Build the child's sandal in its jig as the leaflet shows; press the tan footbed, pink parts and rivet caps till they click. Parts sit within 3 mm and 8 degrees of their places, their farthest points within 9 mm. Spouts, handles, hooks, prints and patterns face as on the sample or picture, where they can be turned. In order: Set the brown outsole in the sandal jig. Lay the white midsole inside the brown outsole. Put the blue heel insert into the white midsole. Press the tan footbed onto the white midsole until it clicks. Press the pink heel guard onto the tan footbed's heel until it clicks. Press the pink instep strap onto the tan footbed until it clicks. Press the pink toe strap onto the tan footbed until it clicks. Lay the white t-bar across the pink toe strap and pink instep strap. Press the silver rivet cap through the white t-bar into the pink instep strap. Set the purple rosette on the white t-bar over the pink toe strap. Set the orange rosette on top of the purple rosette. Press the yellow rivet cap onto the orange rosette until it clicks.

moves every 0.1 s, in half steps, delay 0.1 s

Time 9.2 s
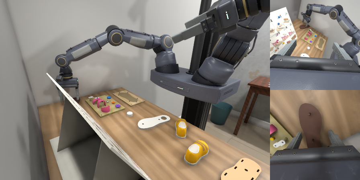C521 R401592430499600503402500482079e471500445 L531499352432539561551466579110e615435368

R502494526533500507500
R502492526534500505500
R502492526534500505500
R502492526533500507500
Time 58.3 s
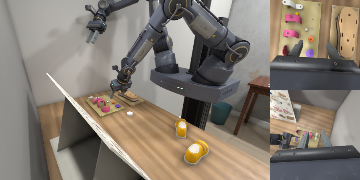C521 R434510448469582451416500554035e522432497 L468586425469587539579501561069e532475380

L440502429
L453500446
L472502465
L489500483
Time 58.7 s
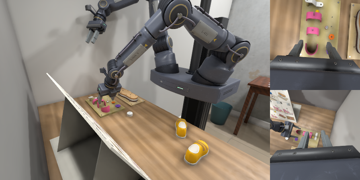C521 R434510448469582451416500554035e522432497 L458586414469587539579500561069e531482375

hold
hold
L502498501
L502500501
L502510501
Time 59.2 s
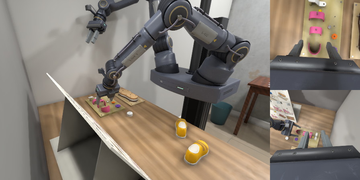C521 R434510448469582451416500554035e522432497 L457587413469587539579501561069e531482375

L503524499
L503538499
L504544499500502500500
L504534499
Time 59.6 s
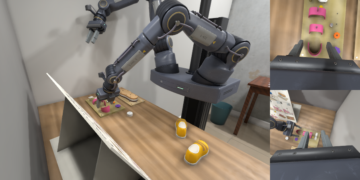C521 R434510448469582451416500554035e522432497 L457594413470587539580501561069e529488375

L503520499
L502508501
hold
L503498499
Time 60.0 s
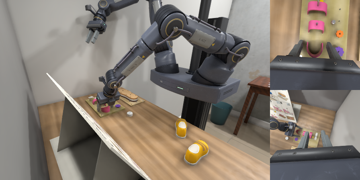C521 R434510448469582451416500554035e522432497 L457597413470587539580501560069e528490374

L503498499500500500473
hold
hold
hold
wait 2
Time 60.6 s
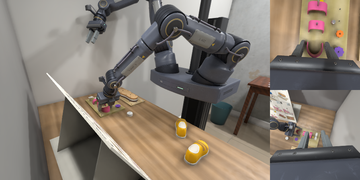C521 R434510448469582451416500554035e522432497 L457597413470587539580501560045e528490374

hold
hold
L503498499502500501497
hold
hold
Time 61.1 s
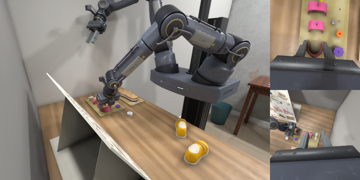C521 R434510448469582451416500554035e522432497 L457597413470586540580500560045e528490374

L502498501
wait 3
L503490499
L506480502
L515466511
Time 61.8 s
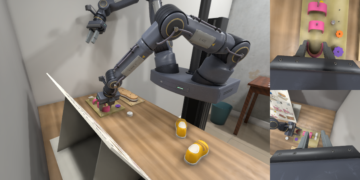C521 R434510448469582451416500554035e522432497 L458595413470586540580500560045e529489374

L530456525
L549452542
L565460558
L576470568
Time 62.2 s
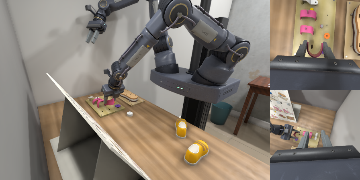C521 R434510448469582451416500554035e522432497 L467586422469586540580500560045e532477377

L579482571
L581492572
L582498574
L576506568
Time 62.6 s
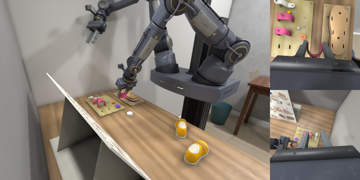C521 R434510448469582451416500554035e522432497 L484584437469586540580501560045e535468385

L570514562
L554518546
L535514529
L517506512
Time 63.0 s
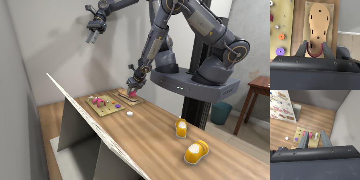C521 R434510448469582451416500554035e522432497 L495587447469586540580500560045e534468392

hold
hold
hold
L502500501500498500490
L502502501
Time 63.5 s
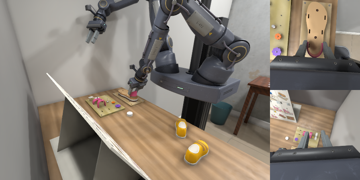C521 R434510448469582451416500554035e522432497 L496588448469586540579500561045e533468392

L502508501500498500500
L502512501
L502512501
L502510501
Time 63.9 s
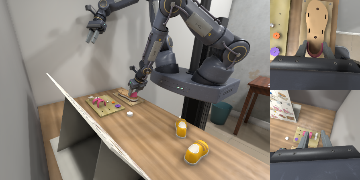C521 R434510448469582451416500554035e522432497 L496590448469587540579500561045e532470393

hold
hold
L504514501
L504522499499498497500
L506530500497498495500
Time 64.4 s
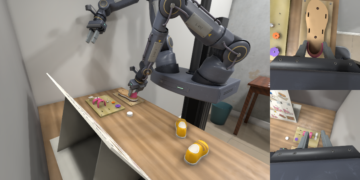C521 R434510448469582451416500554035e522432497 L496590448469586540579500561045e532471392

L506536500
L506538500
L506540500497500495500
L508542501
hold
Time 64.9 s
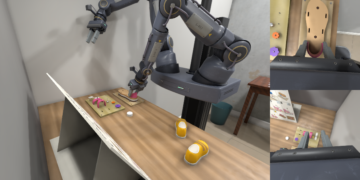C521 R434510448469582452416500554035e522432497 L496591448469587539579501562045e532471393

hold
L504520499499500497500
L502504501500500500500
L500498500
L500496500
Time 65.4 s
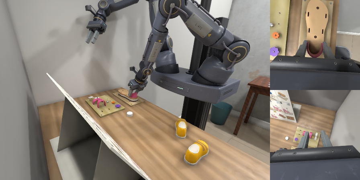C521 R433510448469582451416500554035e522433497 L496591448469587539579500561045e532471393

L500494500
L502492501
hold
hold
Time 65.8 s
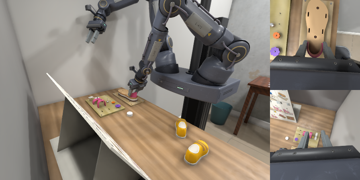C521 R434510448469582451416500554035e522432497 L496590448469587539579501562045e533470394

hold
L502504501
L502508501
hold
L502500501502500501511
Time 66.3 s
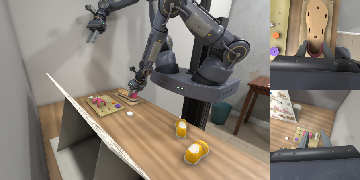C521 R434510448469582451416500554035e522432497 L496591448469587539579501562045e532471393

hold
hold
hold
hold
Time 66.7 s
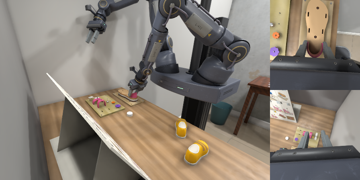C521 R434510448469582451416500554035e522432497 L496591448469587539579500562050e532471393

hold
L503498499500500500500
L502492501
L502484501
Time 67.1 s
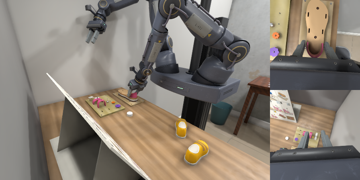C521 R434510448469582451416500554035e522432497 L496590448469586539579500562056e532470393

L501468498
L494452494
L476450483
L459460471500500500473
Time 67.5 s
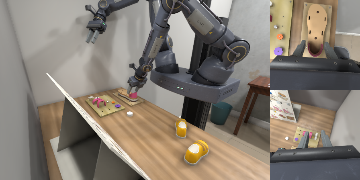C521 R434510448469582451416500554035e522432497 L494583447469586539579500562056e537463393

L440476459500498500500e504500476
L426490450e493518472
L417498445e485530470
L417500445
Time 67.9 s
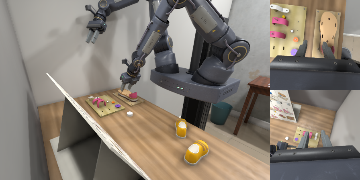C521 R434510448469582451416500554035e522433497 L480579438469587539578500562031e536466387

L418502443500498500500
L419502445
L426502450
L432504452
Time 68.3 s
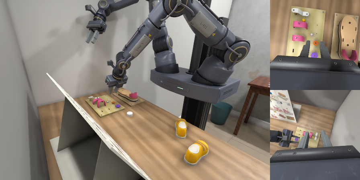C521 R434510448469582451416500554035e522432497 L462579426469587539578500563029e532474383

L452504467
L469504479
L486500491
hold
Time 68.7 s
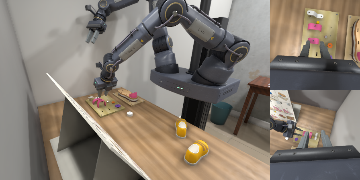C521 R434510448469582451416500554035e522432497 L452581420469587539578500563029e529480383

L503498499
hold
L502500501
L501506504
L497514508500504500500
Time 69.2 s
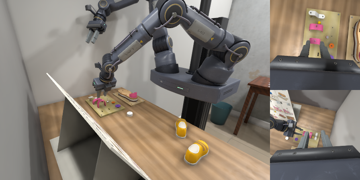C521 R434510448469582451416500554035e522432497 L452581420468587539578500563029e529480383

L494522513
L490528516499504502500
L494522513
L497510508
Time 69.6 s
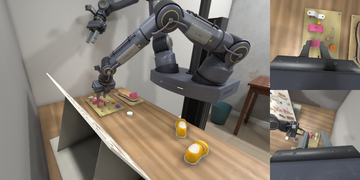C521 R434510448469582451416500554035e522432497 L450586423469587540579500561029e527486385

L501502504
hold
hold
L503498499500500500471
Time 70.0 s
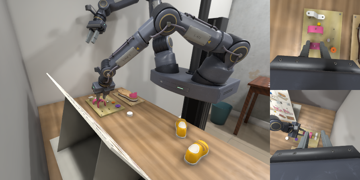C521 R434510448469582451416500554035e522432497 L450587423469587540580501561029e526486385

hold
hold
hold
hold
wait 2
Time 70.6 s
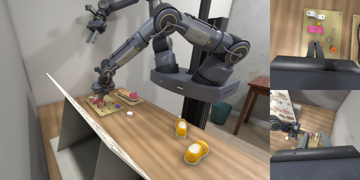C521 R434510448469582451416500554035e522432497 L450587423469587540579500561003e526486385

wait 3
L503492499
L504484501
L510468508
L518454515
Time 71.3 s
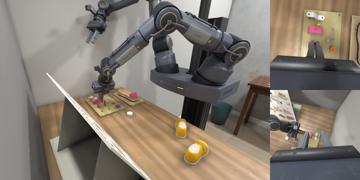C521 R434510448469582451416500554035e522432497 L450584424469587540579500561003e527483385

L535446527
L552448541
L562458553
L571470560
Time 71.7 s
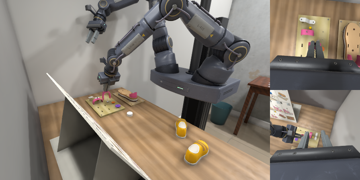C521 R434510448469582451416500554035e522432497 L460573432469587539579501561003e533470389

L574482563500498500500
L576490564
L576500564
L574508563
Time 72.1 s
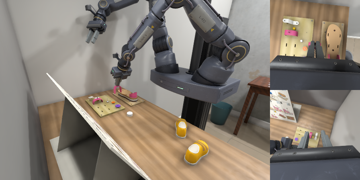C521 R434510448469582451416500554035e522432497 L475572446468587539579501562003e538461397

L569518557
L560526548
L542526533
L523518518
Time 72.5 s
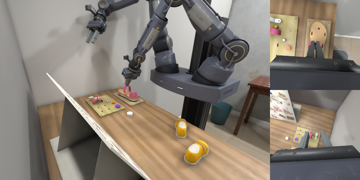C521 R434510448469582451416500554035e522432497 L487576456468587539579501562003e538460404

L512510508
hold
hold
hold
L500498500500498500500
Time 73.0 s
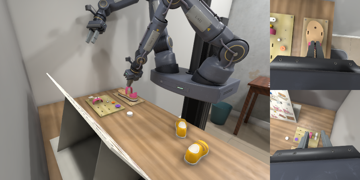C521 R434510448469582451416500554035e522432497 L489578458469587539579501562003e538461405

L500500500500496500500
L501506498
L501512498500498500500
L502512501
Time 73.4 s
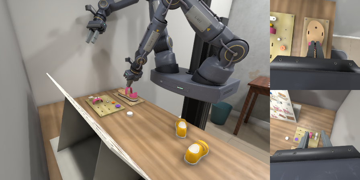C521 R434510448469582451416500554035e522432497 L488579457468587538577501563003e537462406

L502508501
L503504499
hold
hold
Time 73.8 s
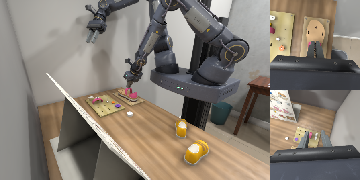C521 R434510448469582451416500554035e522432497 L488580458468587539577500563003e536463405

L504512499499500497500
L506522500
L509530499497500497500
L509536499497500495500
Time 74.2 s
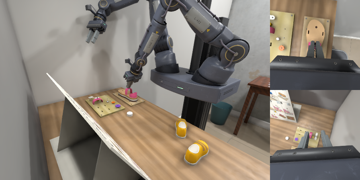C521 R434510448469582451416500554035e522432497 L488581457468587538577501564003e536463406

L509540499
L509544499
hold
L511544499496500492500
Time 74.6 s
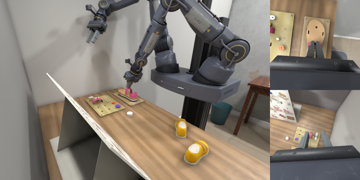C521 R434510448469582452416500554035e522432497 L488581457468586539577500564003e536464405

hold
hold
L506520500497500497500
L503502499498500499500
L502496501500500500500
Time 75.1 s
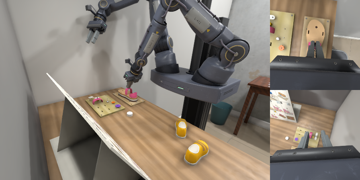C521 R434510448469582451416500554035e522433497 L488581457468587538577500564003e536463406

L502494501
L502492501
L502490501
hold
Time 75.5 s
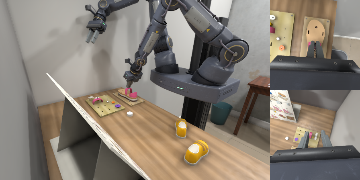C521 R434510448469582451416500554035e522433497 L488580458468587538577500564003e537462406

hold
hold
L502504501
L502508501
hold
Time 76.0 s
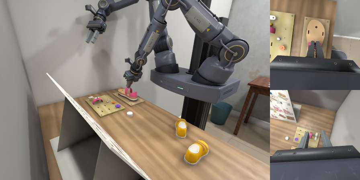C521 R434510448469582451416500554035e522432497 L488580458468587538577500564003e536463406

L502498501500500500517
hold
hold
hold
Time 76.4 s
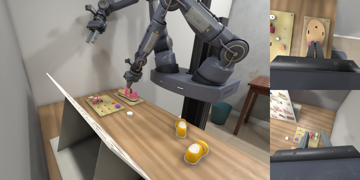C521 R434510448469582451416500554035e522432497 L488581458468587538577500564006e537463406

hold
hold
L503498499
L503492499
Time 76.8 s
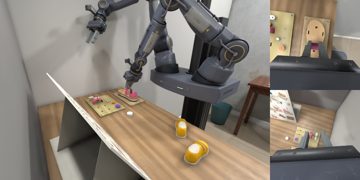C521 R434510448469582451416500554035e522432497 L488580458468587538577500564020e537463406

L501484498
L494472494
L483464488
L460464474e505492474
